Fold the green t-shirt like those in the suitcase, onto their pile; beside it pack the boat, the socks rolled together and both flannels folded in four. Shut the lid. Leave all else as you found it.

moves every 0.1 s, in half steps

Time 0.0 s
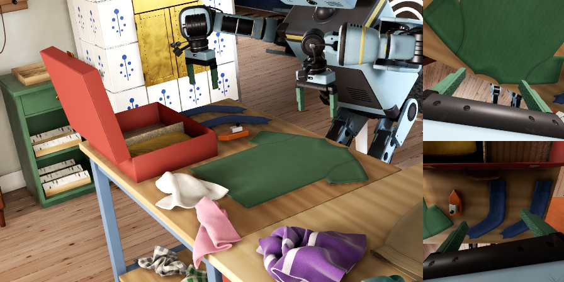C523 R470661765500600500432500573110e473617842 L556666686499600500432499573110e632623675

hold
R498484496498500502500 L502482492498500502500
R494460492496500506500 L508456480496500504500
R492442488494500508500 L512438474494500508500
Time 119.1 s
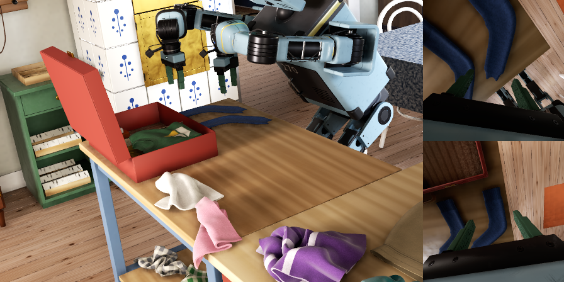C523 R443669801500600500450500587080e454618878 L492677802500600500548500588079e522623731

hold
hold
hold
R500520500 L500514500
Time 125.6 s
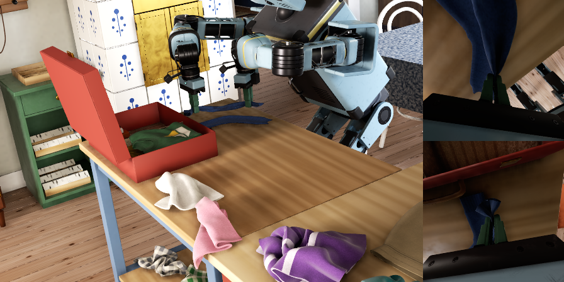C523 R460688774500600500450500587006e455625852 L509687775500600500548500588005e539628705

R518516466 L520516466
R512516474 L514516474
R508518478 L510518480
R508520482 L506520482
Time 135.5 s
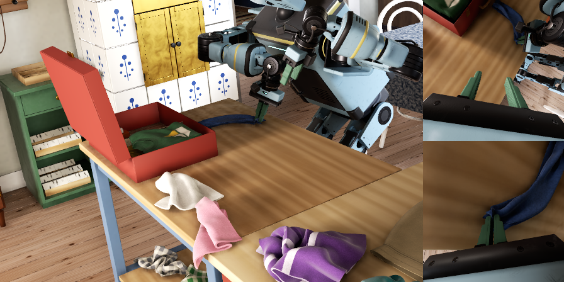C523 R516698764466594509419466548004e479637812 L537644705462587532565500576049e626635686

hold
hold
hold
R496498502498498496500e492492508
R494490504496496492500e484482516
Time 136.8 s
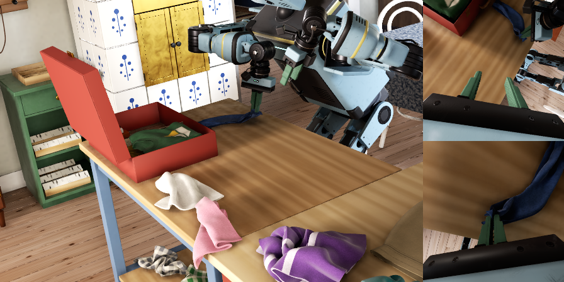C523 R514689765481598497412484544004e470631822 L537644705462587532565500576049e626635686

R496488500498496494500
R498496500
hold
hold
R492488506500492498500
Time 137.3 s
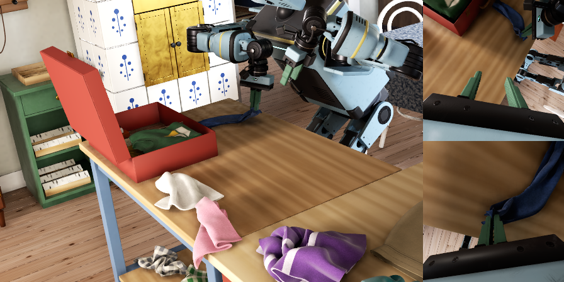C523 R513688765483598496411486543004e469631823 L537644705462587532565500576049e626634686

R484476514500484496500
R480470518498482496500
R480470516498482496500
R480470516500482494500
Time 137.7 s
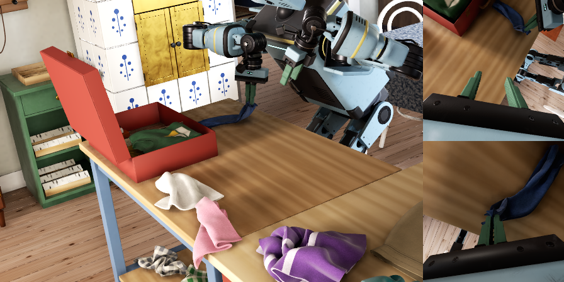C523 R509682769486599493406489532004e465629830 L537644705462587532565500576049e626634686

R482470516500480494500
R482470516500480496500
R480470516500482496500
R480472518500482496500
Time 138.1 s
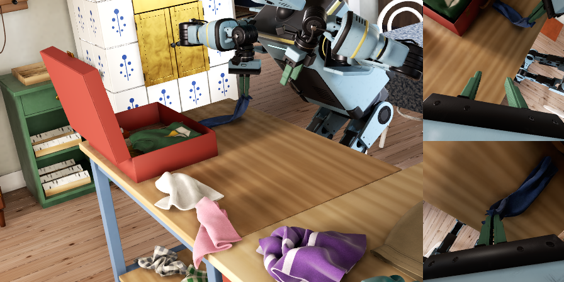C523 R505675772491599491402493518004e461628836 L537644705462587532565500576049e626634686

R480472518500480496500
R480472520500480496500
R480474520500482496500
R480476522500482498500
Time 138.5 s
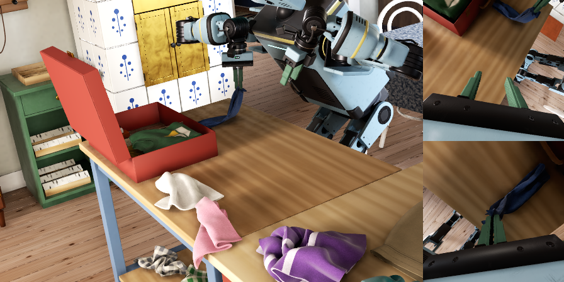C523 R501669776496599490400496504004e458627844 L537644705462587532565500576049e626635686

R480476522500480498500
R480474522502480498500
R478476524502480498500
R478476524500480498500
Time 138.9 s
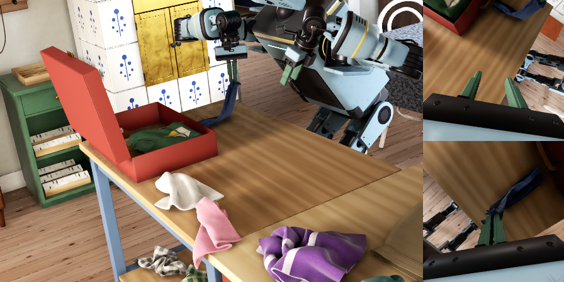C523 R497665781498599490401497490004e456626850 L537644705462587532565500576049e626634686

R478476524500480498500e492492532 Le500502500
R480474522502482496500
R480476522502482496500
R478478522500480498500
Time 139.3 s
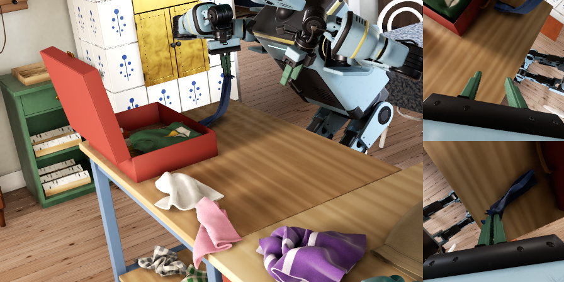C523 R492659786502599490403500475004e454625857 L537644705462587532565500576049e626635686

R478480524500480498500e496486536
R480482524500480498500e500474536
R480482524500480500500e500480532
R480484524500478500500
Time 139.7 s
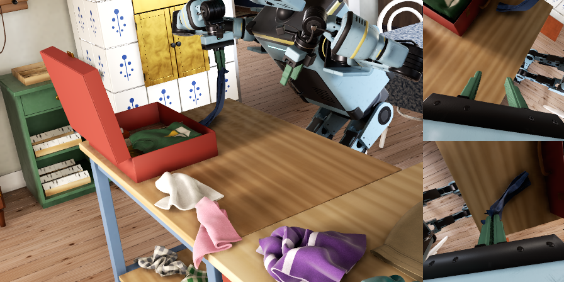C523 R488655791504599490408500462004e454622864 L537644705462587532565500576049e626635686

R478486524500478500500
R478488524502478500500
R480488524502478500500e500490530
R480488526500480500500e502484536
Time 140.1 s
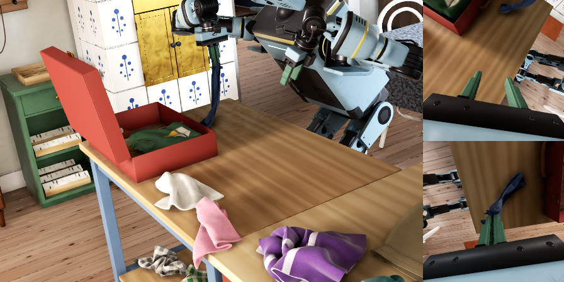C523 R483652797506599492416501445004e453622870 L537644705462587532565500576049e626635686

R480488524500482500500e502488532
R488492514500488500500
hold
hold
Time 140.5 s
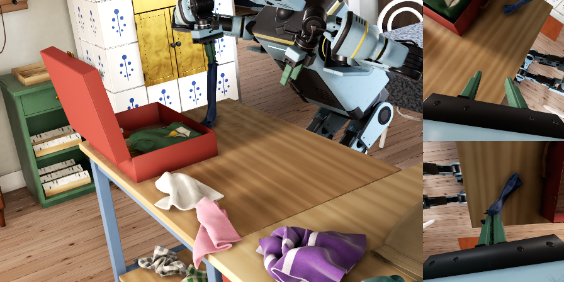C523 R480650800507599492421500438004e454620874 L537644705462587532565500576049e626635686

hold
hold
R500500500500498500500
L498502498498500500500
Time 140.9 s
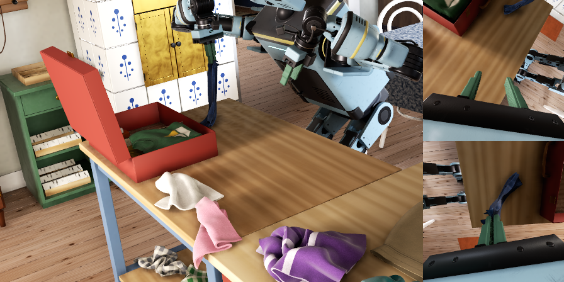C523 R480650800507599492422500438004e454620874 L537644705462587532565500576049e626635686

L496504496496500500500
L494506496494500502500
L490510494492500502500
L488512492490500500500
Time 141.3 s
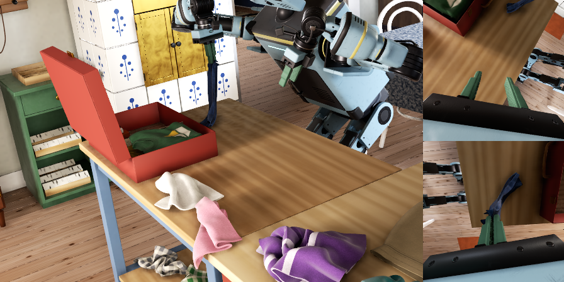C523 R480650800507599492422500438004e454620874 L536646704461588529565504576049e625635685

L484512490488500500500
L482514488484500502500
L480516486482502504500
L478518486480504504500
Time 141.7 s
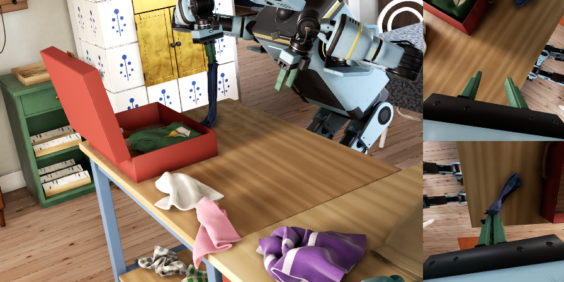C523 R480650800507599492422500438004e454620874 L533648702461590520565511575049e623635685

L474518484478504504500
L470516484476502504500
L468516482474504506500
L466514482472506506500
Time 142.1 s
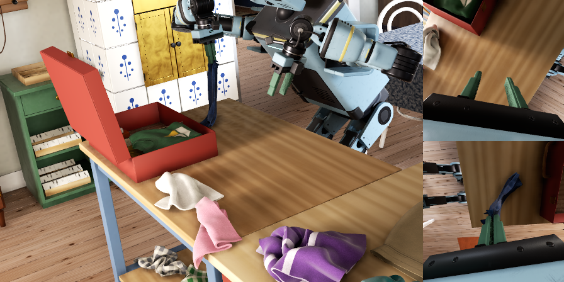C523 R480650800507599492422500438004e454620874 L526652698457590504566528569049e619635684

L464512484470506508500
L460510484468508510500e476508492
Re500500500 L458508486468510510500e474512494
R500500500e500498502 L456504486466510512500e472512494
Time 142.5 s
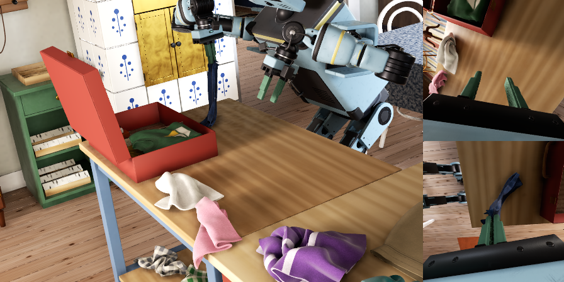C523 R480650800507599492422500438004e454621874 L517655695451586487568547556049e613636682

L452500488464512514500e476512494
L450496492464514516500e474512496
L448488496462516518500e474512496
L446482498460516520500e474514496
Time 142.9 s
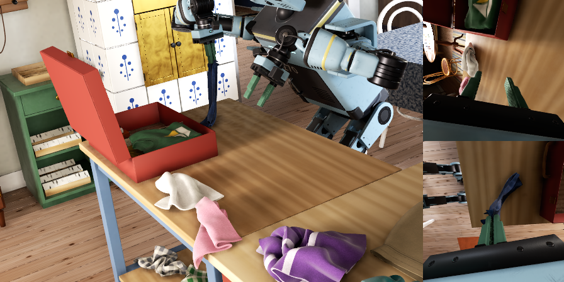C523 R480650800507599492422500438004e454620874 L506654693439574470565568534049e608639681

L446478500458518520500e476516496
L446470502456520520500e474514498
L448462506452522520500e476516498
L450458510448524520500e480518498
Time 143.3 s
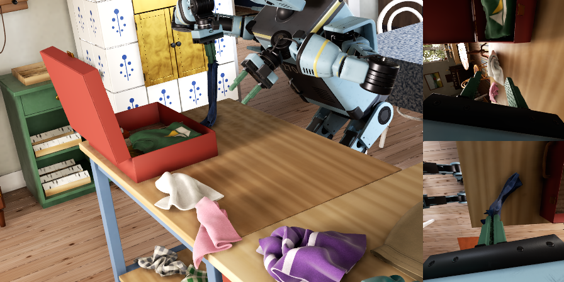C523 R480650800507599492422500438004e454620874 L495647694424551459556583499049e602642681

L452452512444524520500
L456448516442524520500
L460444522438524518500
L466442528434522517500
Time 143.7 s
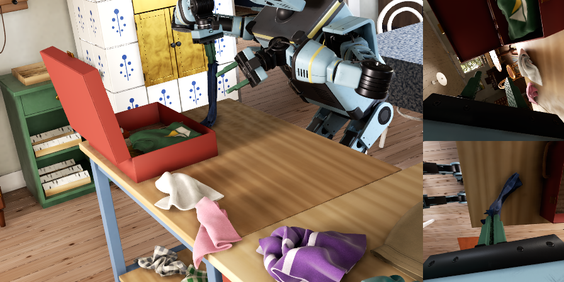C523 R480650800507599492422500438004e454620874 L485636697411521458540579454049e598644680

L470442534430520517500e486520500
L474444542426518515500
L480446548424516515500
L486450556422514515500
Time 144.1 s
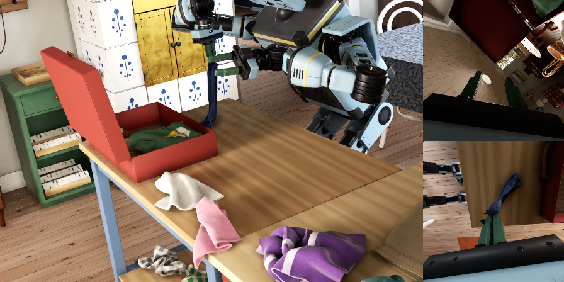C523 R480650800507599492422500438004e454620874 L480624706406489469523546414049e594647681

L492456562420512517500
L495462568420510517500e490518502
L499470574420508517500e486520504
L505478578420506519500
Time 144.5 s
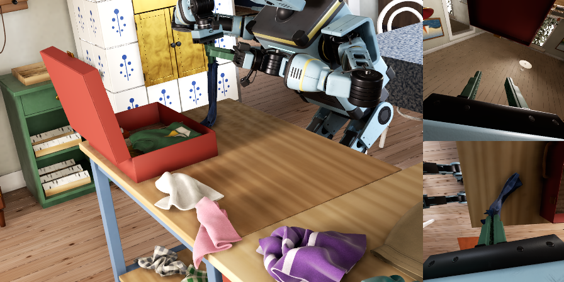C523 R480650800507599492422500438004e454620874 L479616721407463491514491401049e592650681

L509486582422504519500
L511494582422502521500
L513500582422500523500
L515512582424498523500e488518504
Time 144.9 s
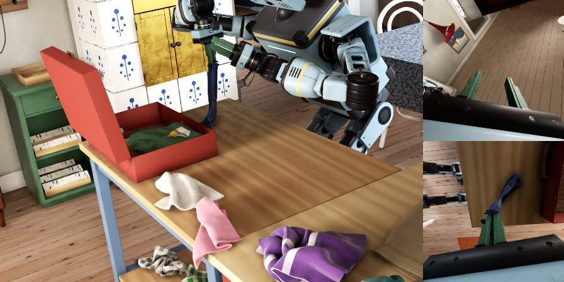C523 R480650800507599492422500438004e454620874 L482615738415450518519440422049e589652682

L517518580426498523500e490520504
L517524576428496525500
L517530574430496525500
L517536570432496525500
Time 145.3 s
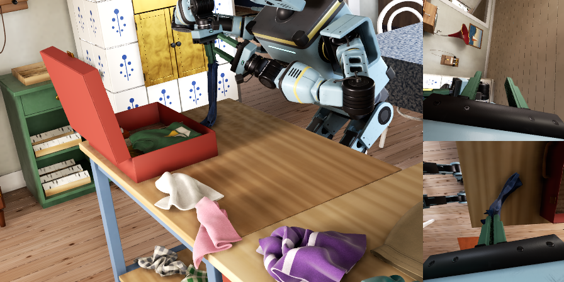C523 R480650800507599492422500438004e454620874 L486620755424451542536414465049e587655682

L517538564434496527500
L516542558438496528500e492518504
L514546554440494528500
L514546548444494528500
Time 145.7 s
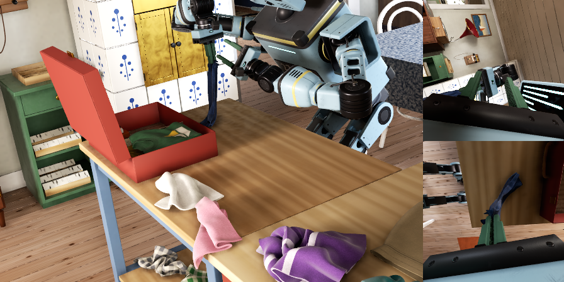C523 R480650800507599492422500438004e454620874 L489629768431460561555417508049e585658683

L512546542446496528500
L510546538448496528500e492512504
L508544534452496526500
L508542530456496524500
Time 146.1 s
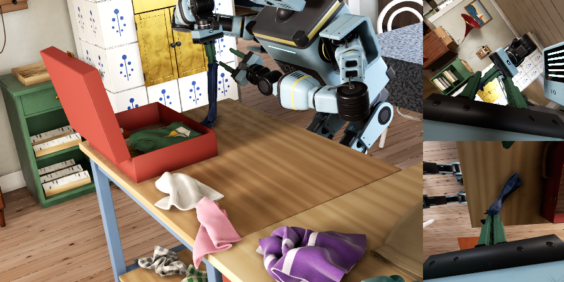C523 R480650800507599492422500438004e454620874 L492639776436472572570440538049e583660684

L506540524458496524500
L504540520460496522500
L502536518464496522500
L502532516468496520500
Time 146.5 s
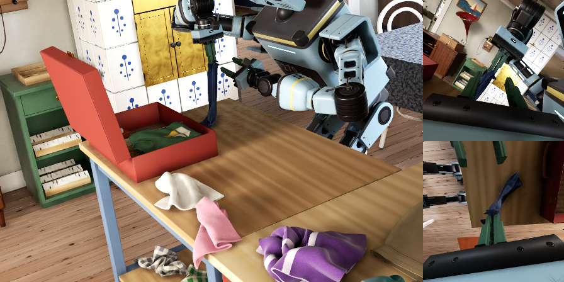C523 R480650800507599492422500438004e454620874 L493648781438482576577467555049e582661684

L502528512472496518500
L502526510474498516500
L500522508478498514500
L500518506482498512500
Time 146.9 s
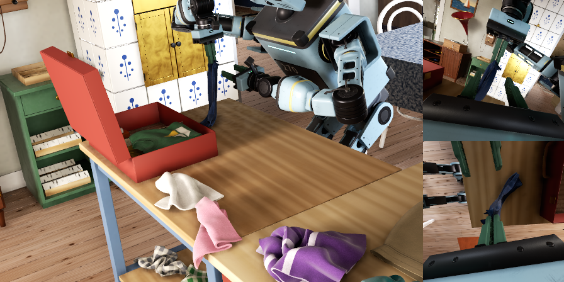C523 R480650800507599492422500438004e454620874 L493653783438489578579487560049e581663685

L500516504486498508500
L500512502488498506500
L500508502492500506500
L500504502494500504500
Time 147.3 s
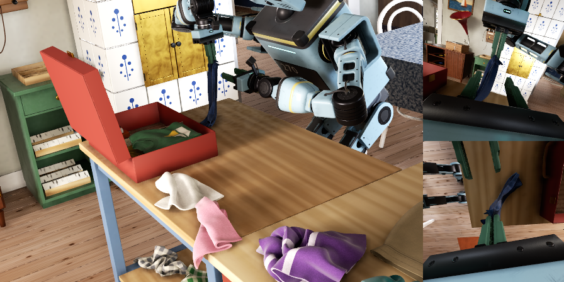C523 R480650800507599492422500438004e454620874 L493656784438492578578499562049e581664685

hold
L500500500
hold
hold
R510500488
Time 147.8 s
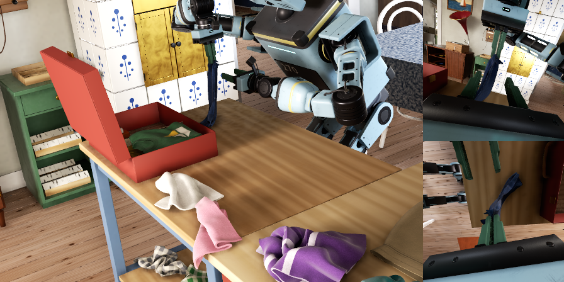C523 R480650800507599492422500438004e454620874 L493656784438493578578500562049e581663685

R518502478
R522502472
R522500472
R522500472
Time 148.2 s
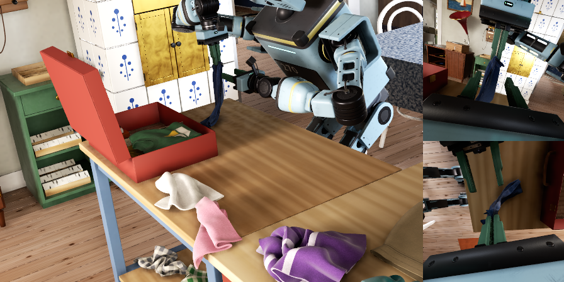C523 R484650795507599492422500438004e454619868 L493656784438493578578500562049e581663685

R522502474
R522502474
R522502474
R520502476
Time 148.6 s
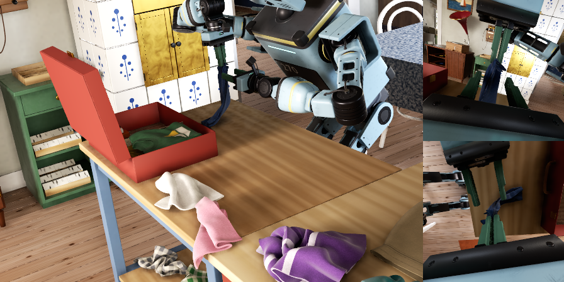C523 R489651788507599492422500438004e455619861 L493656784438493578578500562049e581663685

R516502480
R514502482
R514502484
R514502484e506490486
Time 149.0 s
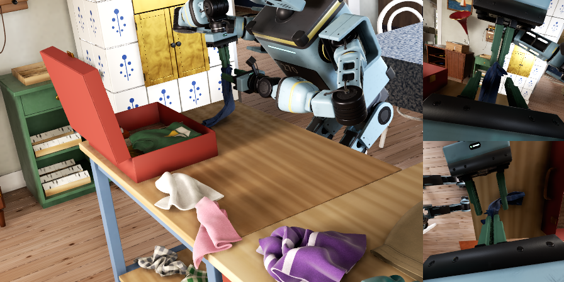C523 R492651785507599492422500438004e456618856 L493656784438493578578500562049e581663685

R514502484
R510500490
hold
hold
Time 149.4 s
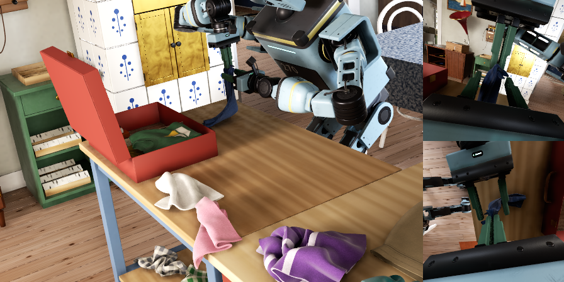C523 R494651783507599492422500438004e457617854 L493656784438493578578500562049e581663685

hold
L500500500500500500460
L500500500500500500460
L500500500500500500460
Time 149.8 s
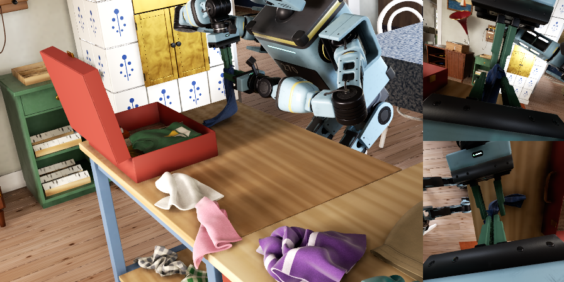C523 R494651783507599492422500438004e457617854 L493656784438493578578500562024e581663685

L500500500500500500469
hold
hold
hold
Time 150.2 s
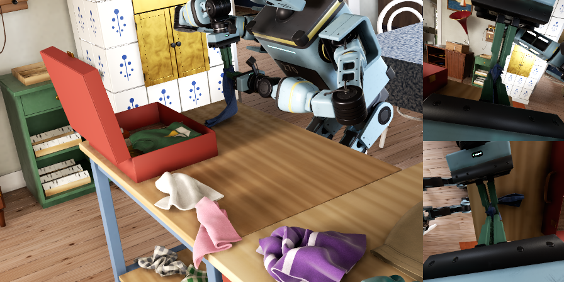C523 R494651783507599492422500438004e457617854 L493656784438493578578500562005e581663685

hold
hold
hold
hold
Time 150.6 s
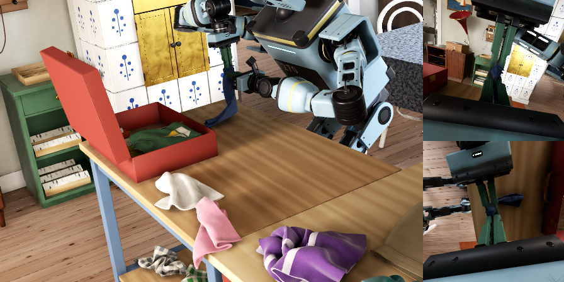C523 R494651783507599492422500438004e457617854 L493656784438493578578500562005e581663685

hold
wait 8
R500498500500500500516
R500496500500500500536
R498494502
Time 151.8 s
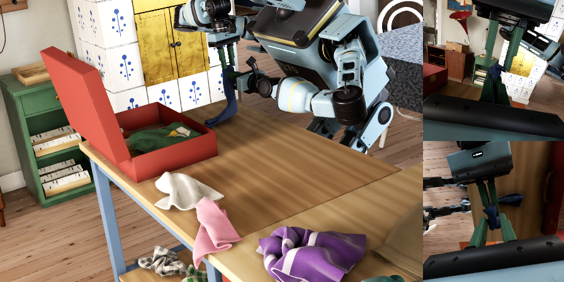C523 R494651783507599492422500438034e457617854 L493656784438493578578500562005e581663685

R496492504500500500523
R492488508
R488486514500500500510
R484482518
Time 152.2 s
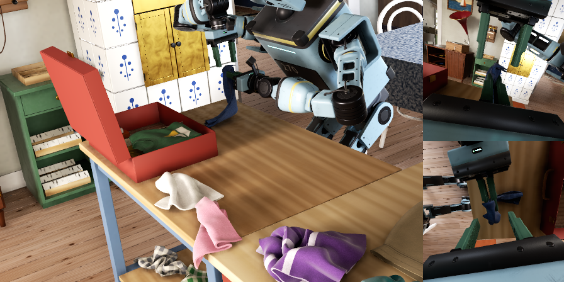C523 R492648785507599492422500438060e457616856 L493656784438493578578500562005e581663685

R482482520500500500510
R482482522
R480484524500500500503
R476486528
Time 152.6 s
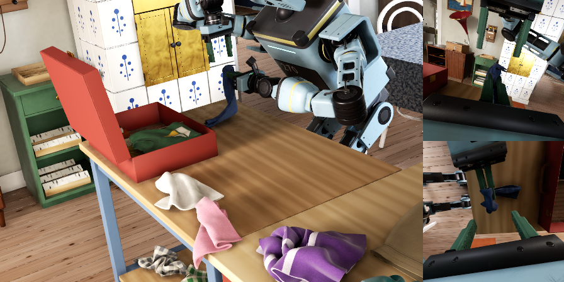C523 R488645790507599492422500438073e456615861 L493656784438493578578500562005e581663685

R474488534500500500504
R472492538e496498542
R470492540500500500503e498494550
R470492540e500494548
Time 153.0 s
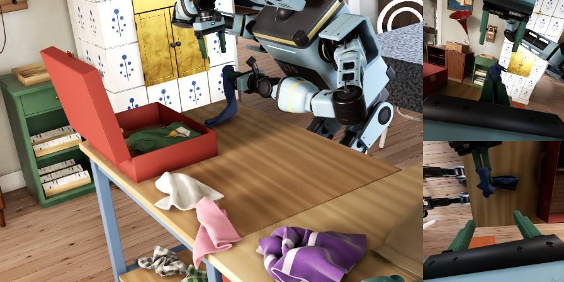C523 R482643798507599491422500438080e455615870 L493656784438493578578500562005e581663685

R472494536
R484496522
R494498508
hold
hold
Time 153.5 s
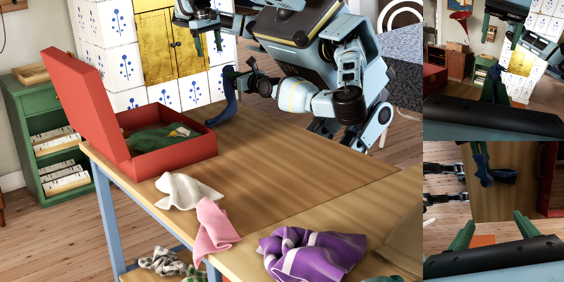C523 R479642802507599491422500438080e455616876 L493656784438493578578500562005e581663685

L500500500518502478500
L500500500538504454500
L500500500544504446500
L500500500544506446500
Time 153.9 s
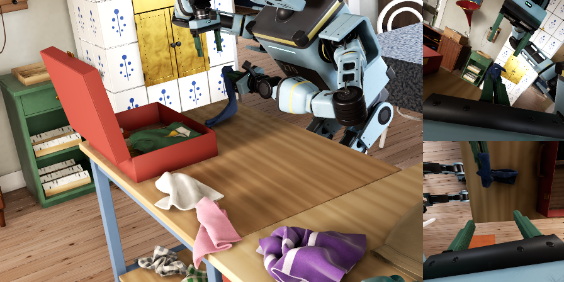C523 R479642802507599492422500438080e455615876 L493656784438493578575466557005e581664685

L500500500544506446500
L498500500544504446500
L500500500544504448500e502510502
L500500500544504448500
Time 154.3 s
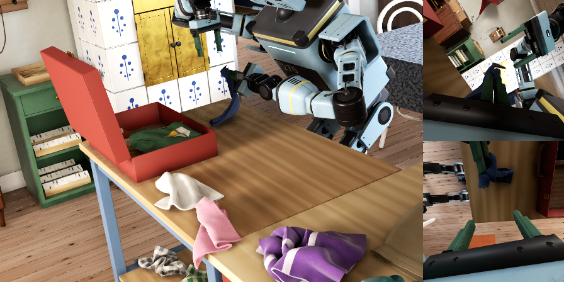C523 R479642802507599492422500438080e455615876 L493656784438493578554424536004e581664685

L500500500544504446500
L500502500544506446500e506532508
L500500500542506448500e508554518
L500500500542504448500e508550518
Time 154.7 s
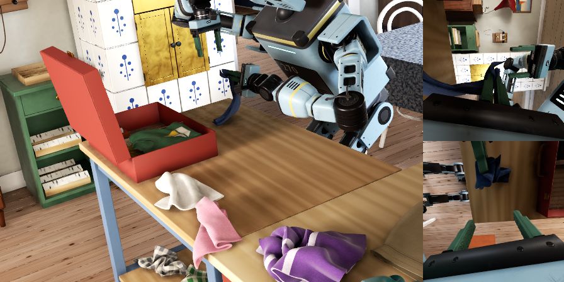C523 R479642802507599492422500438080e455616876 L493656784438493578518402506004e582670687

L500498500544504446500
L500500500544504446500
L500500500544504446500
L500500500544506446500
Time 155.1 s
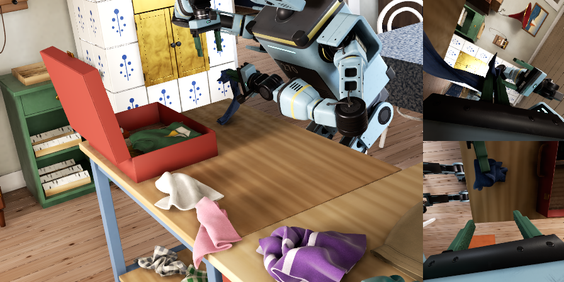C523 R479642802507599492422500438080e455615876 L493656784438493578478406474004e583675689

L500500500546506446500
L500500500544504446500
L500500500544504446500
L500500500544504446500e500506502
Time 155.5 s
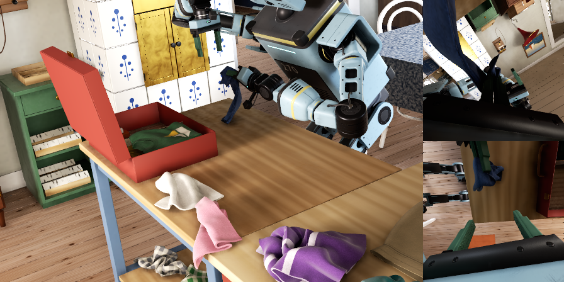C523 R479642802507599492422500438080e455615876 L493656784438493578443435449004e583676690

L500500500544506446500
L500500500544506446500
L500500500544504446500
L500500500544504446500
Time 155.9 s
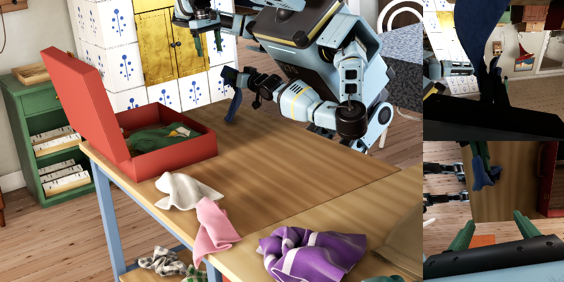C523 R479642802507599492422500438080e455616876 L493656784438493578424482438004e583678690

L500500500544504446500e502504502
L498500500544504446500
L500500500544504446500
L500502500546506446500e502506502
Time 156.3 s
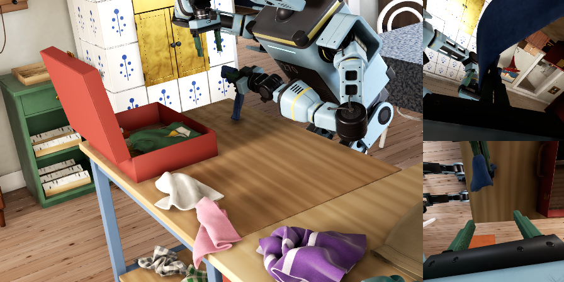C523 R479642802507599492422500438080e455615876 L493656784438494578425533443004e583679691

L500500500546506446500
L500500500544504446500
L500500500544504446500
L500500500544504446500
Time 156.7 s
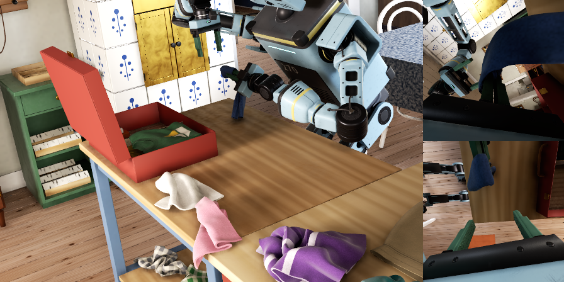C523 R479642802507599492422500438080e455615876 L493656784438493578446576464004e583681692

L500500500544506446500e500506504
L500500500544506446500
L500500500544504446500
L500500500540504450500
